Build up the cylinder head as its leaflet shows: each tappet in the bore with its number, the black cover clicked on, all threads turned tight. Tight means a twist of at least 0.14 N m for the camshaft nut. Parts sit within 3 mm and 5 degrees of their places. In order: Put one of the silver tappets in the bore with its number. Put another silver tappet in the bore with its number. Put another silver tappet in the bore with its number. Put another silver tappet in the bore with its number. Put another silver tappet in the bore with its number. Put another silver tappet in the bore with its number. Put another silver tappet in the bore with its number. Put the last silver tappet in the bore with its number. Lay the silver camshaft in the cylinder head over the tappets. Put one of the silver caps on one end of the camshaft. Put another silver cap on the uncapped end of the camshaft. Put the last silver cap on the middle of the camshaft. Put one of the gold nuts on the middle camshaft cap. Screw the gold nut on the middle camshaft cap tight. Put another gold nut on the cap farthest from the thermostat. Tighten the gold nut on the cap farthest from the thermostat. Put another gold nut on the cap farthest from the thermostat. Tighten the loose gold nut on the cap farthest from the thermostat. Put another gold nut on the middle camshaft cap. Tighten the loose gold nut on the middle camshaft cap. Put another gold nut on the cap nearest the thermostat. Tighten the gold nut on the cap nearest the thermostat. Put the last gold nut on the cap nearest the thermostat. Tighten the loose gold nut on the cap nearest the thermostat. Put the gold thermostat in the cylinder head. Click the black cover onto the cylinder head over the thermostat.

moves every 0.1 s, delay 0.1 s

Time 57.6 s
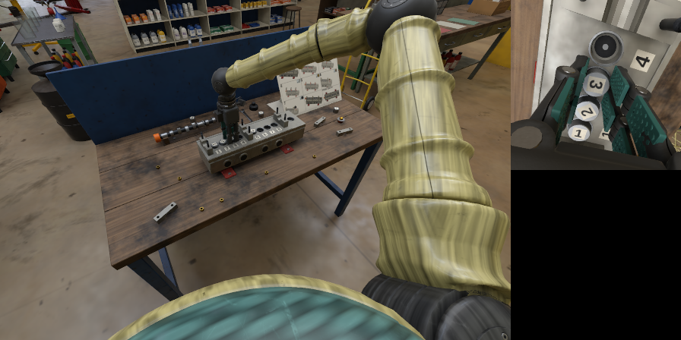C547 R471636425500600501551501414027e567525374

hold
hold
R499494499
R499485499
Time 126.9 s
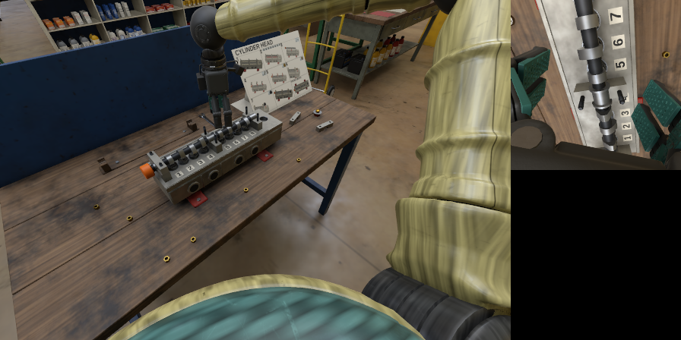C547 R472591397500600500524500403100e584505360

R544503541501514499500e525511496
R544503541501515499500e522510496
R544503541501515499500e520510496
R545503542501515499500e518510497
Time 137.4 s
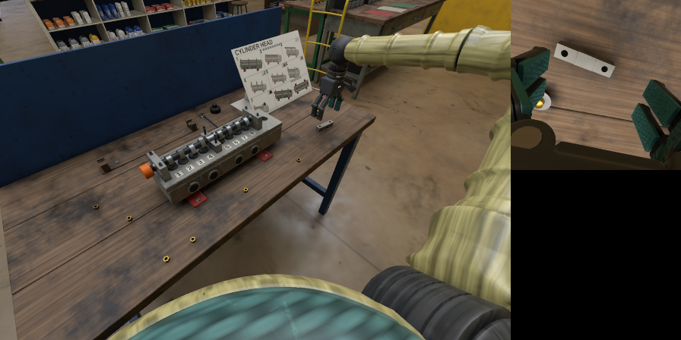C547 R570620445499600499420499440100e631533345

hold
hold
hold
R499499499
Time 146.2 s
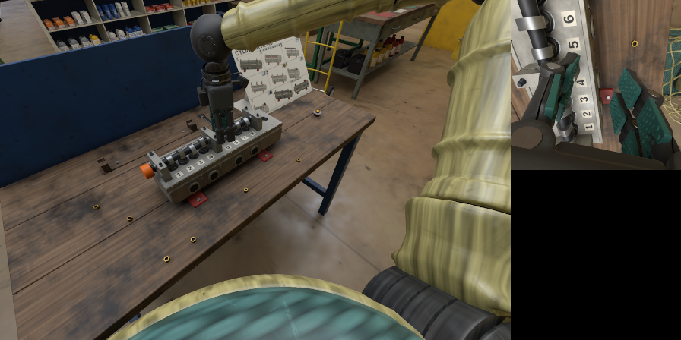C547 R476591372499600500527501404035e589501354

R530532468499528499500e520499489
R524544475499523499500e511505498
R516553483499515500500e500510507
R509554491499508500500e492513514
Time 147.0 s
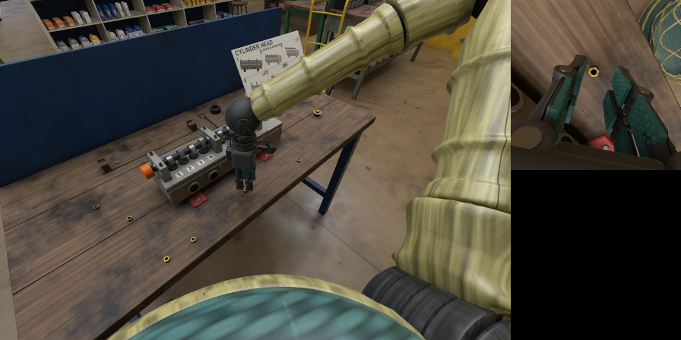C547 R490628357500600500484500401031e592507357

R500508499
hold
hold
hold
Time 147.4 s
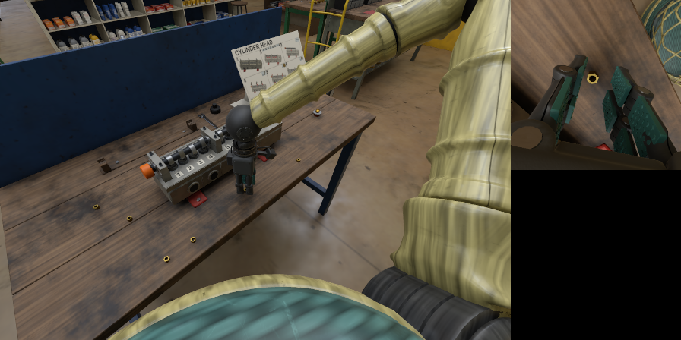C547 R490630357500600500484500401031e592508358

R499506502500502500495
R498511503500504500491
R498512502
R499510501
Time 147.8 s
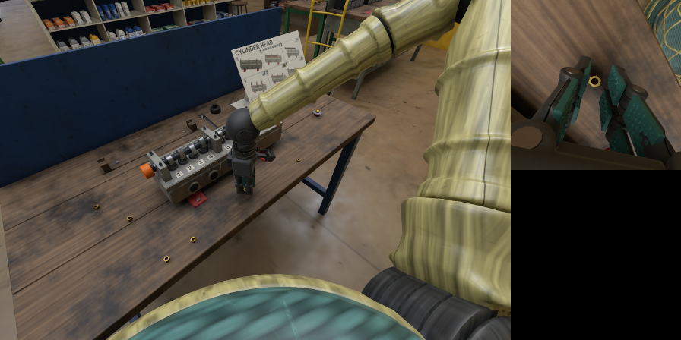C547 R489634358500600500481500402022e589509359

R500505500
hold
hold
R500500499500500500478
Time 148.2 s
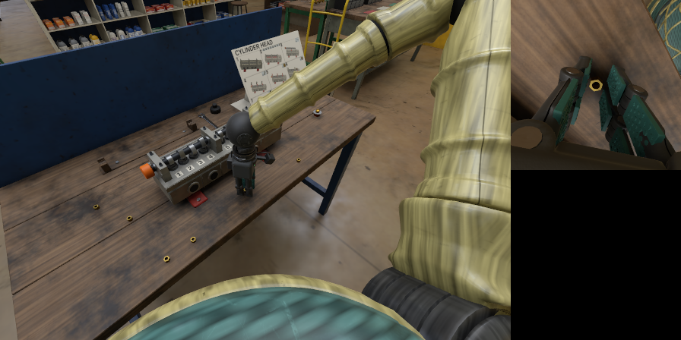C547 R489635358500600500481500402022e589509360

hold
R499500500
hold
hold
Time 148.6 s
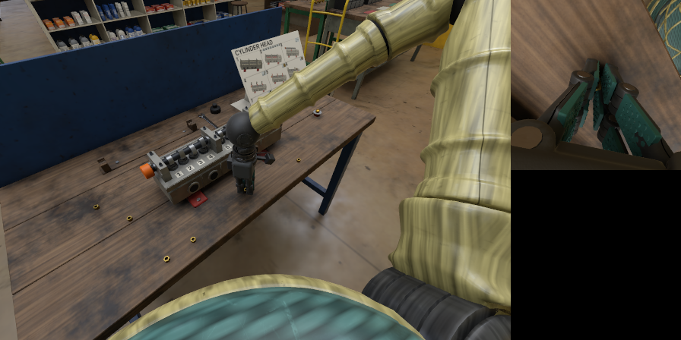C547 R489635358500600500481500402006e589509360

hold
R500489500e506498496
R500478500e510494492
R499465501500497500500e513489487
R497455502500492500500e514487485
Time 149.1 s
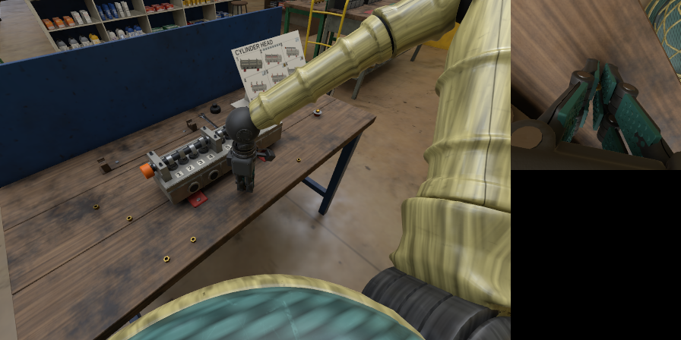C547 R489631358500600500480500402006e591508358

R493450506500482499500e513489487
R490450509500473499500e509493491
R488459511500468499500e504498497
R487469512500466499500e499502502
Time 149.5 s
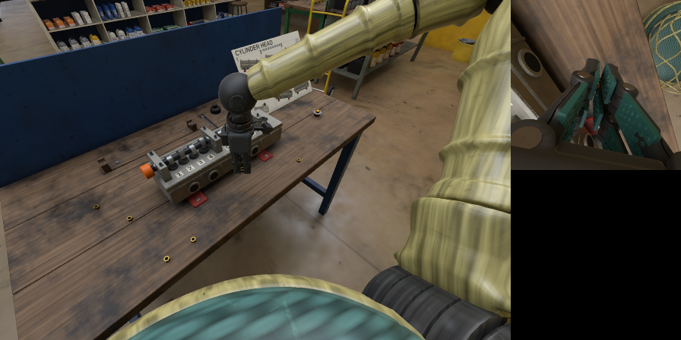C547 R486610361500600500506500400006e597503353

R487477513500465499500e496505505
R487482513500465500500e495506506
R487485512500465500500e494507508
R487487512501466500500e493507508
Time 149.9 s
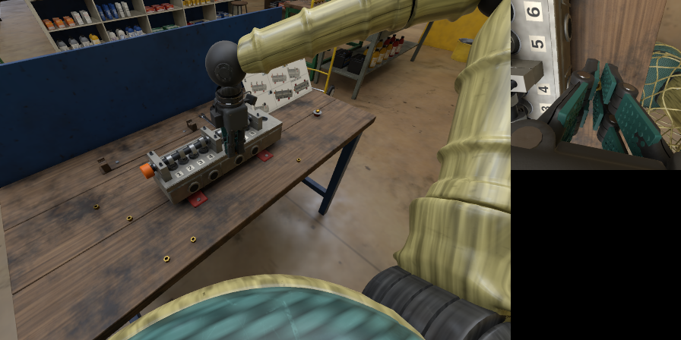C547 R480598367500600500561500420006e595506355

R487489512501466500500e492507508
R487490512500466500500e492508509
R488491512500466500500e492509509
R488492512501466500500e491509509
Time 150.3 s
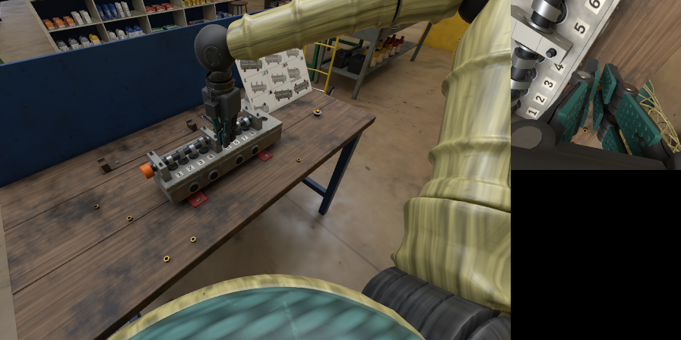C547 R475593372500600500589500455006e592508358

R487492512501466500500e491508509
R487492512500466500500e490508509
R487495511500466500500e490509509
R488498511501467500500e490509508
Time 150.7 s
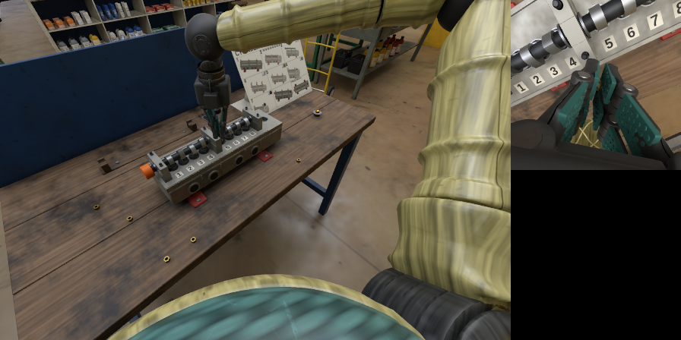C547 R469590378500600500599500512006e587513363

R491506509501475500500e492510508
R494513505500484500500e494510507
R497511502500493500500e497506504
Re500502501
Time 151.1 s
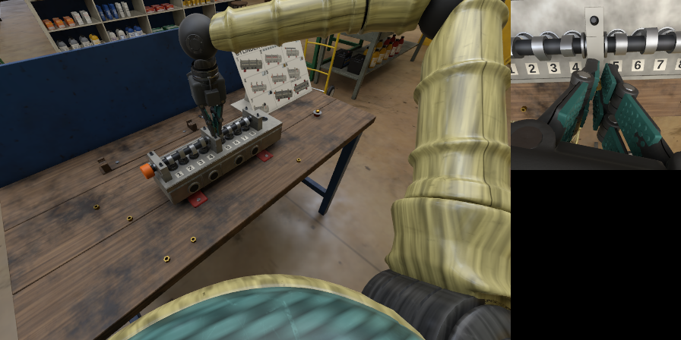C547 R466593381500600500590500544006e584516366

hold
R500500500500500500500
hold
hold
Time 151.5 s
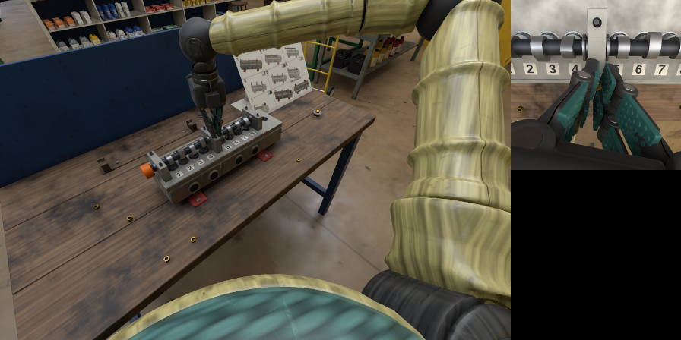C547 R466593381500600500590500544006e584516366

R500501499
R500502499
R500503500
R500504500
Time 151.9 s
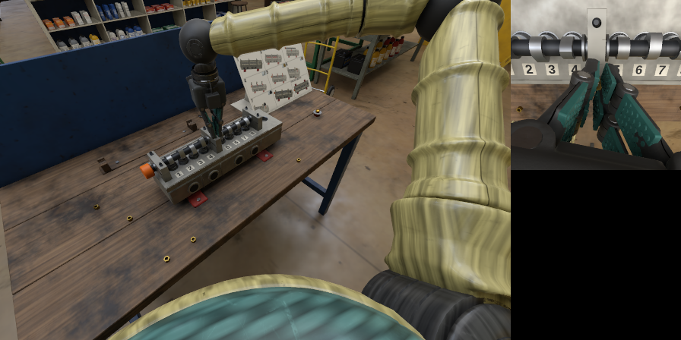C547 R466594381500600500590500544006e584517366

R500504500
R500503500
R499503500
R500503500
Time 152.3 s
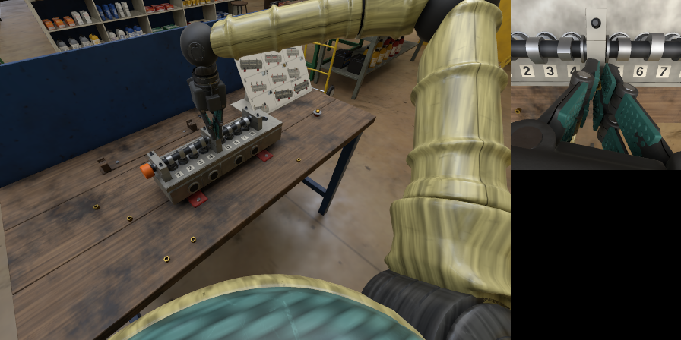C547 R466595381500600500590500544006e584517366

R500502500
hold
hold
R500502500500522500500e499495498
R500502500500544500500
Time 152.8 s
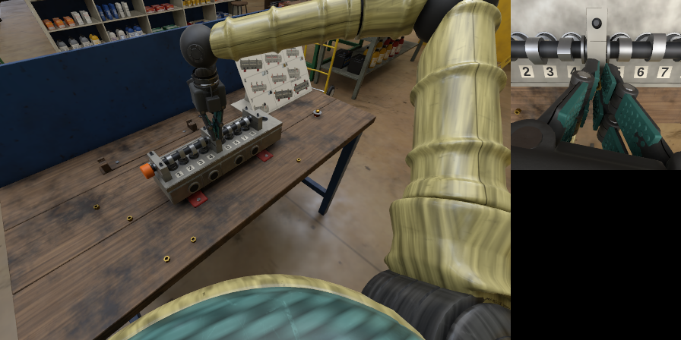C547 R466596381500600500592500540006e584516366

R500501500500553500500e496484493
R500501500500554500500
R500501500500553501500e496484492
R500501500500553501500
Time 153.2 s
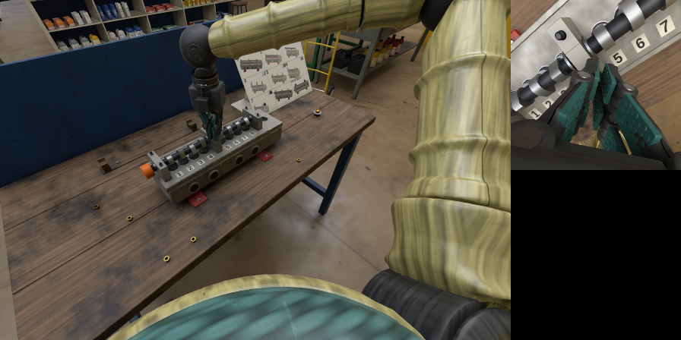C547 R466596381500600500596500473006e582510363

R500501500500554501500e494482491
R500501500500554500500
R500501500499554500500e492480489
R500501500500553501500
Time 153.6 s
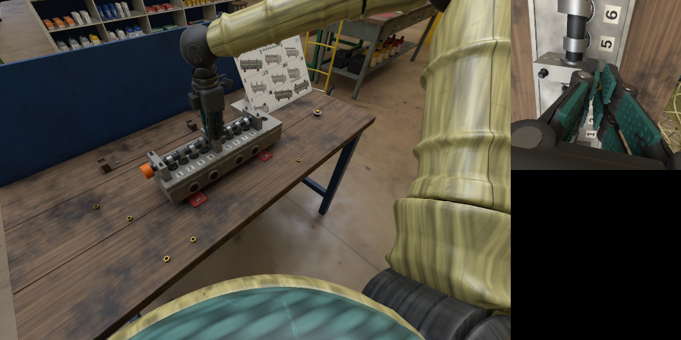C547 R466596381500600500547500412006e579502359

R500501500500553501500e490479488
R500501500499554500500
R500501500499555500500e486476485
R500501500500555500500
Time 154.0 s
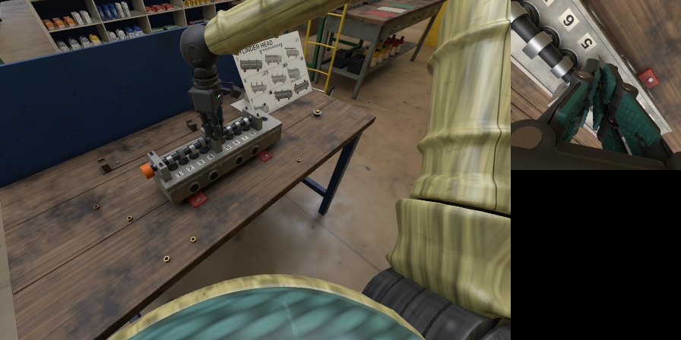C547 R466596381500600500468500405006e574493354

R500501500500556500500e482474481
R500500500500557500500
R500500500500557500500e477473477
R500500500500558500500
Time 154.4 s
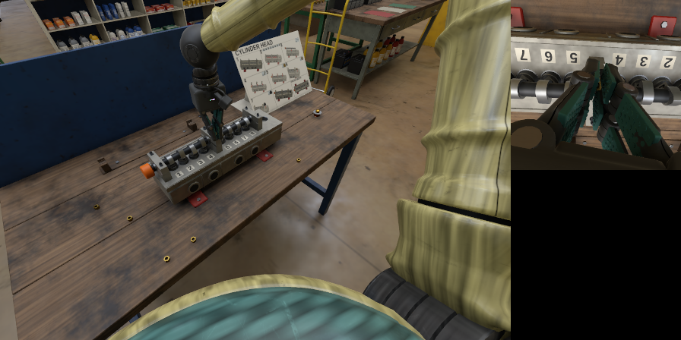C547 R466596381500600500408500462006e566481345

R500500500500558501500e471472474
R500500500500559500500
R500500500500558500500e464475471
R500500500500558500500
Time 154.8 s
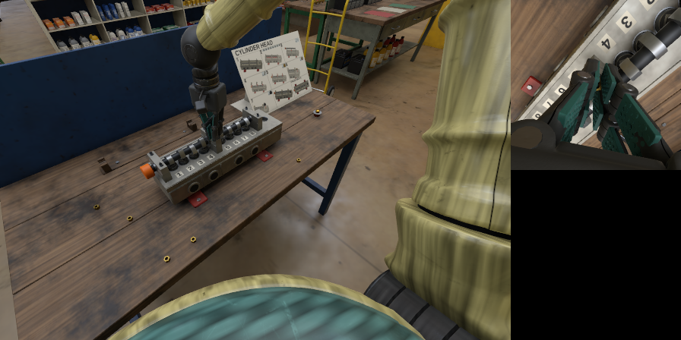C547 R466596381500600500418500557006e550467331

R501500500500557500500e460480469
R501500500500545500500
R501499500500528500518
R501499500500514500500
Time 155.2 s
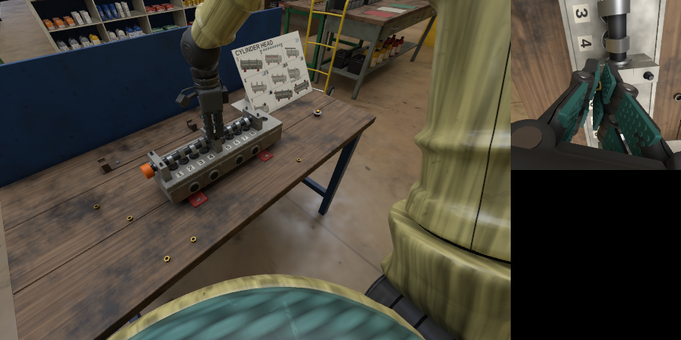C547 R466596381500600500473500596006e539461322

hold
R500500500
hold
hold
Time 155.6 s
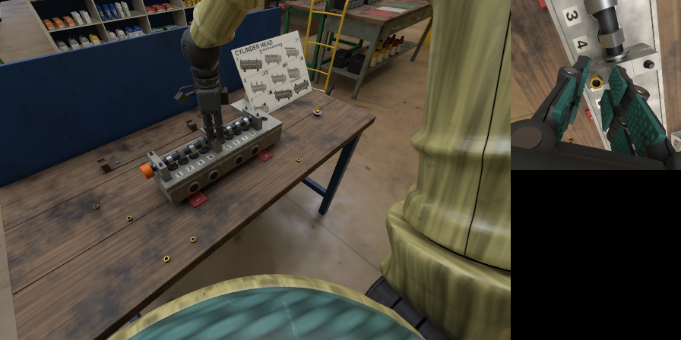C547 R466596381500600500485500599024e535460320

hold
hold
R500500500500476500500e519507514
R499500499500452499500e537515527
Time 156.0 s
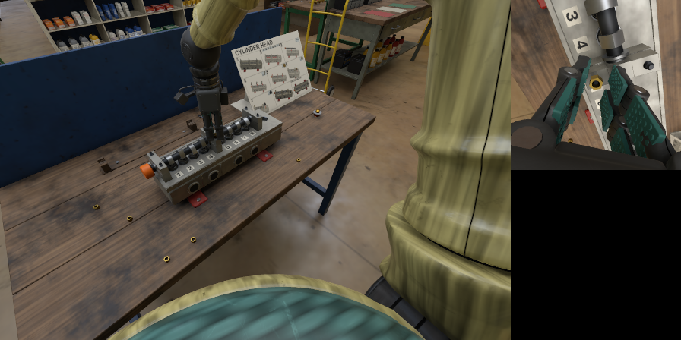C547 R466596381500600500471500596024e539461322

R501500500500443500500
R501500501500443500500e539522531
R499500500501443500500e537525531
R498500499501443500500
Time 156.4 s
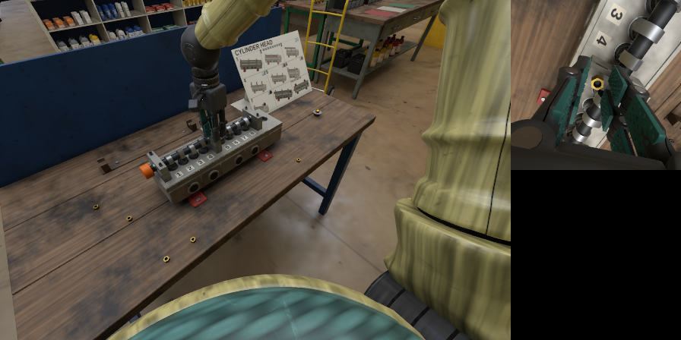C547 R466596381500600500413500549024e552468332

R500501500500443499500e530528528
R500500500500443499500
R500500500500442499500e526530525
R499500499500442500500
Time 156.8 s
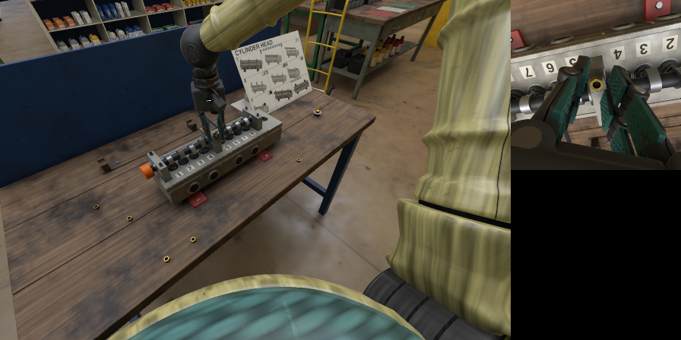C547 R466596381500600500411500455024e568483347

R499500500500444500500e520528520
R500500500500445499500
R500500499500446499500e515525517
R499500499500446500500
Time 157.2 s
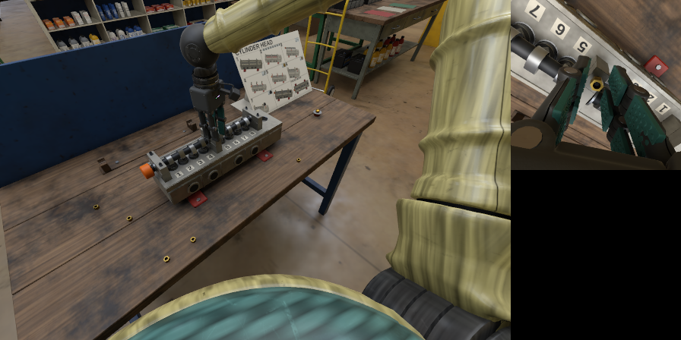C547 R466596381500600500475500403024e576494355

R500501500500445500500e512524514
R500500500500445500500
R499500500500446500500e509522512
R499500499501447499500
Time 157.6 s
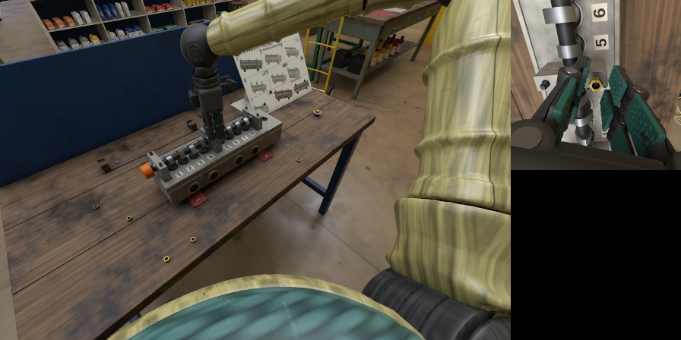C547 R466596381500600499554500416024e580504360

R500500500501447499500e507520510
R500500499500448500500
R500501500500448500500e506520509
R500500500500448500500
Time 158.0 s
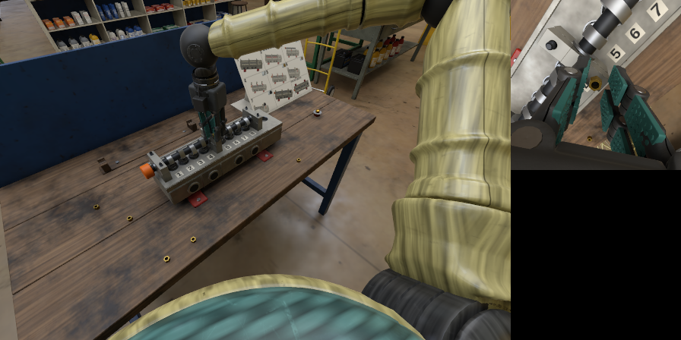C547 R466596381500600500598500481024e583512364

R499500500500448500500e504516507
R499500499500447499500e503518508
R500500499501450499500
R500500500500468500500
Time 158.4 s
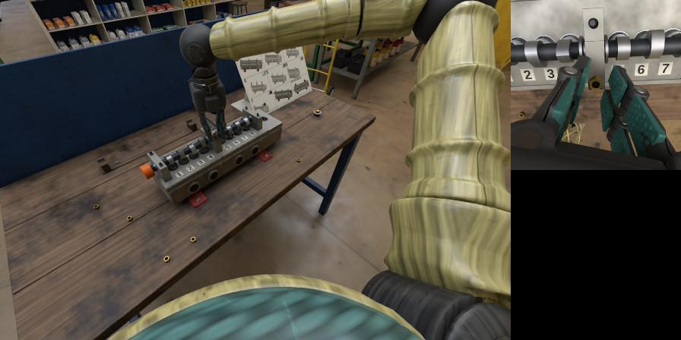C547 R466596381500600500588500548024e584518367

R500499499500488500500
hold
R499500500
R499500500500501500476
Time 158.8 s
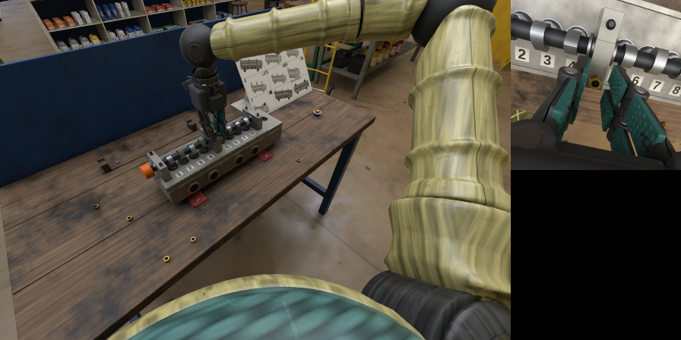C547 R466596381500600500577500564024e585520367

hold
hold
hold
R500500500500502500500
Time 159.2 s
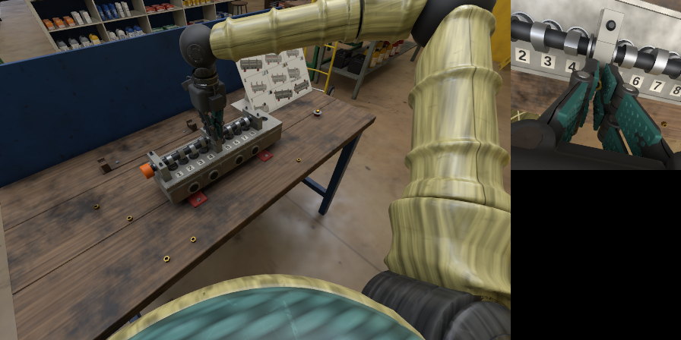C547 R466596381500600500577500563007e584519367

R500500500500519500500e500497499
R500500500500540501500
R500500500500550501500e498486494
R500500500500553500500
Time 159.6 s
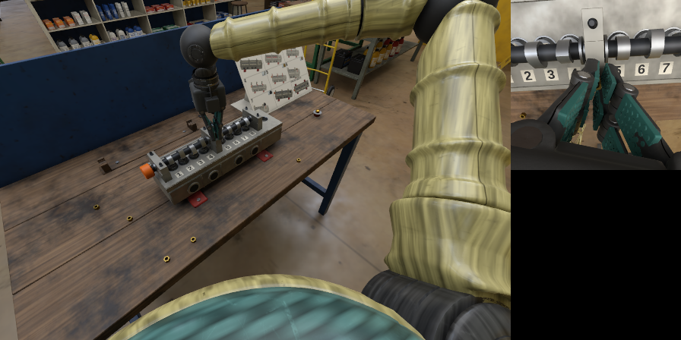C547 R466596381500600500598500519006e584516366

R500500500500553500500e496484493
R500500500500553501500
R500500500499553501500e495482491
R500500500499554500500e494482491
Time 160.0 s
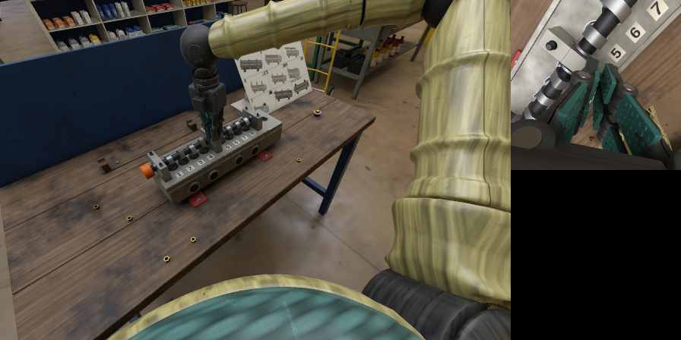C547 R466596381500600500587500451006e582510363

R500500500500554500500
R500499500500554500500e492480490
R500499500500553500500
R500499500500553500500e490478488
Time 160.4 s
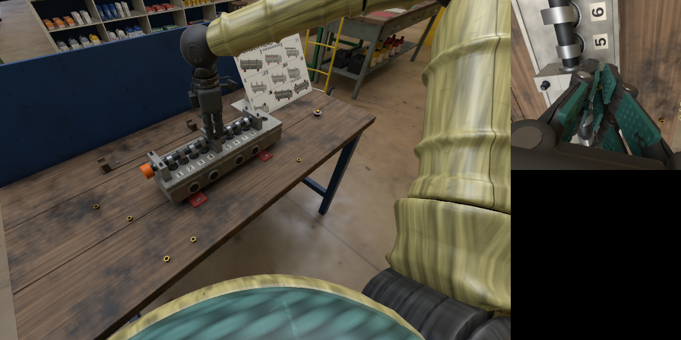C547 R466596381500600500523500403006e579502359

R500499500500554501500
R500499500500555501500e487476485
R500499500500556501500
R500499500500555500500e483475482
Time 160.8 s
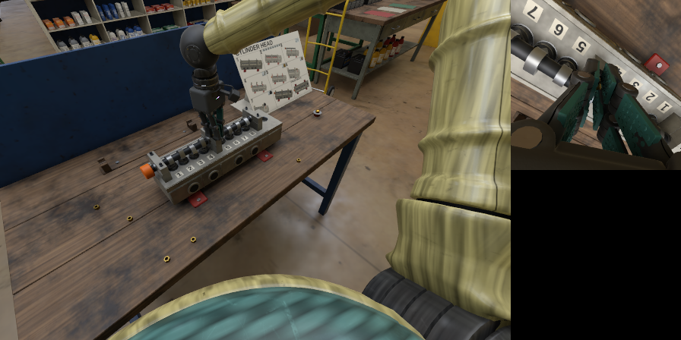C547 R466596381500600500436500423006e572489351

R500499500500556500500
R500499500500556501500e479473479
R500499500500556500500
R500499500500556500500e473473475
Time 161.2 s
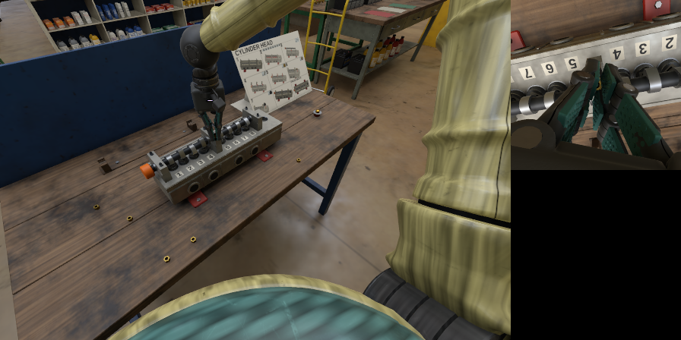C547 R466596381500600500400500498006e562477342

R500499500500556500500
R500499500500555500500e468475473
R500499500500555500500
R500499500500556500500e464478470
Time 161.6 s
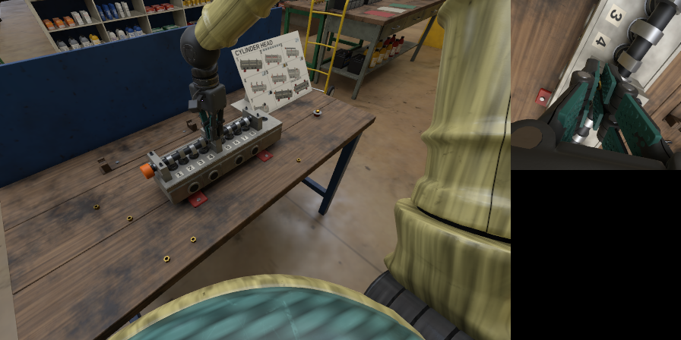C547 R466596381500600500425500566006e553469334

R500499500500551500500
R500499500500537500500
R500499500500522500518
R500499500500510500500e495497495
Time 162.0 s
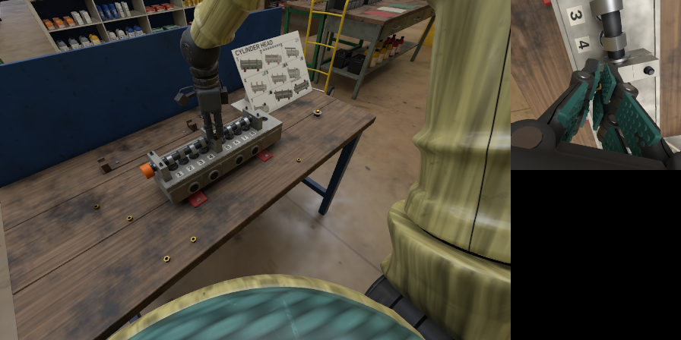C547 R466596381500600500484500599006e537461322

hold
hold
R499500499500492500500
R499500499500470500500e521509516
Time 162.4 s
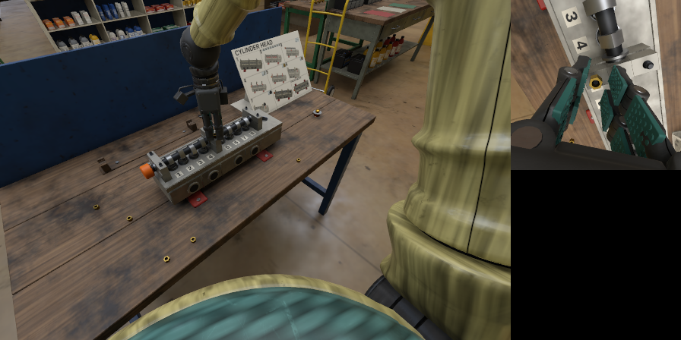C547 R466596381500600500485500599024e537461321

R500500500500451500500e535516527
R501501501500444500500e539521531
R500500500501443499500e538524530
R499500499501443499500
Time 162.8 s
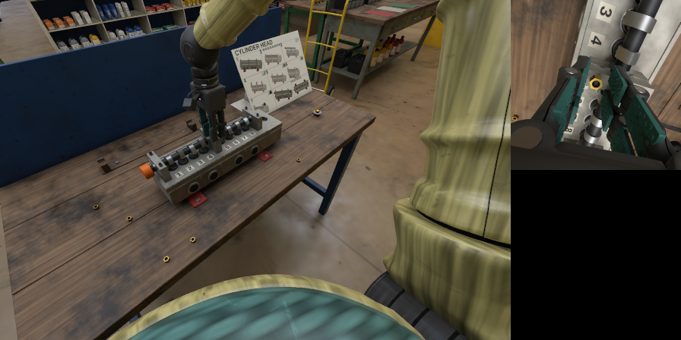C547 R466596381500600500423500564024e549467331

R499500499500443500500
R500500500500443500500e530528528
R500500501500442499500
R500501500500443499500e524529524
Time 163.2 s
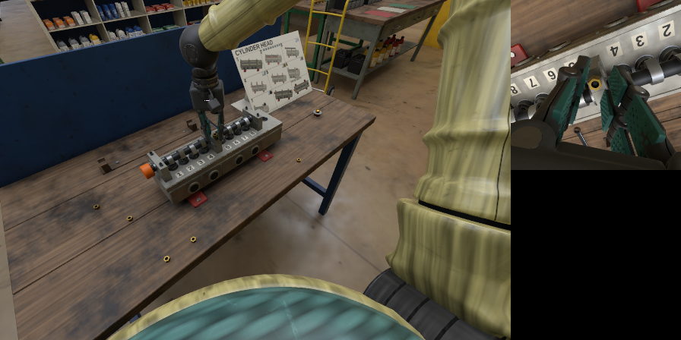C547 R466596381500600500402500482024e564478343

R499501499500443500500
R500500500500444500500e519528519
R500500500500445499500
R499500499500445499500e514525516
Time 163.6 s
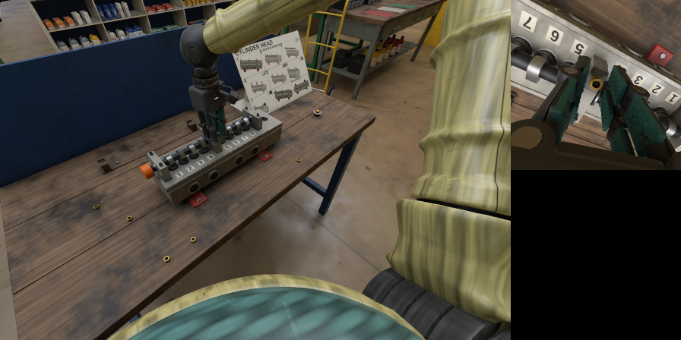C547 R466596381500600500450500414024e573490352

R499500499500445500500
R500501500500445500500e512524514
R500500500500446500500
R499500500500446500500e509522511
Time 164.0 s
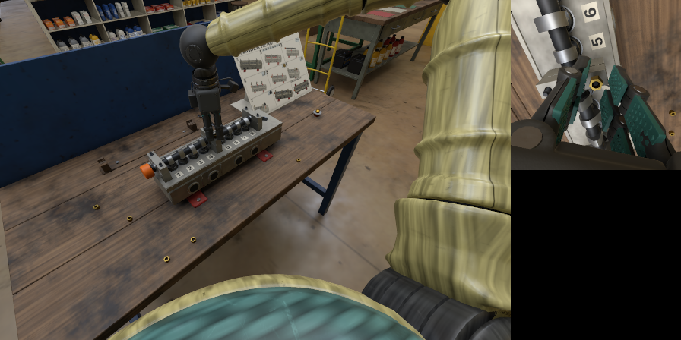C547 R466596381500600500530500405024e578501359

R499500499501447500500
R500500499501448499500e507520510
R500500500500448499500
R499501500500448500500e505518508
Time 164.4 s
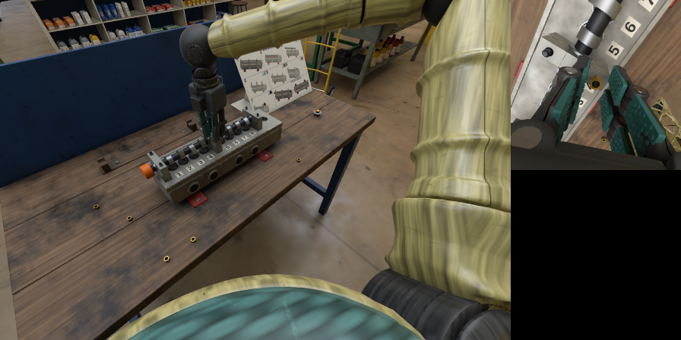C547 R466596381500600500590500456024e582510363

R500500500500448500500
R500500499500448500500e504517507
R499500499500448499500
R499500500501453499500e503514506
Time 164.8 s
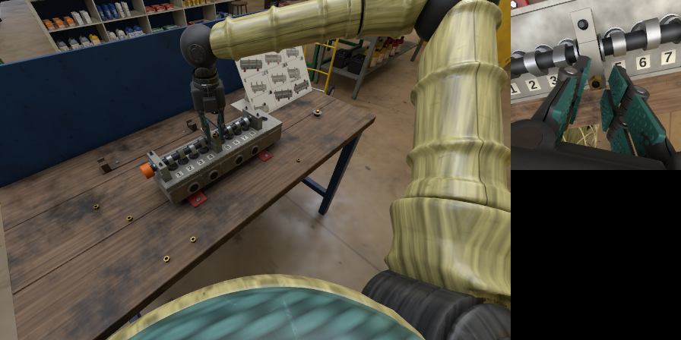C547 R466596381500600500591500542024e584518367

R500500500500472500500
R500500499500491500500
hold
R499499500500500500500
